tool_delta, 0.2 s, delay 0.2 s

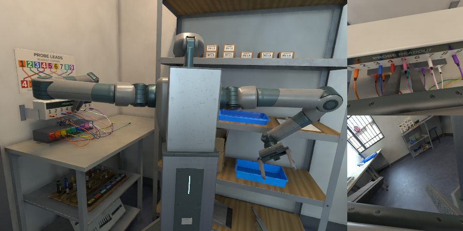R 508 416 803, -25 33 -91, -69 60 41, 128. L -662 244 1255, -56 81 21, 34 0 94, 25. Base. Camera 1235, 1 20 98, 100 -4 0

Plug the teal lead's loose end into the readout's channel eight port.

R500500500500500500500 L478571465492499511500 B500500500
